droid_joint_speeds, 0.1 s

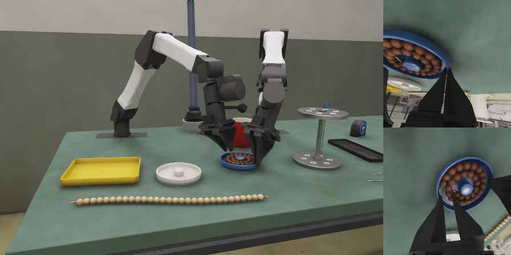R joints 43 37 75 56 92 89, 386 55 42, 18 12 -98, 70 68 22, 18. L joints 20 26 98 31 74 -25, 464 124 21, 30 -39 -87, 76 65 -4, 4. Camera 1239 -172 324, -96 13 -24, 13 99 1

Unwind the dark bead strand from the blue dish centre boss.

[-0.04, 0.05, 0.00, -0.01, 0.00, -0.03, 0.76, 0.00, 0.00, 0.00, 0.00, 0.00, 0.00, 0.97]
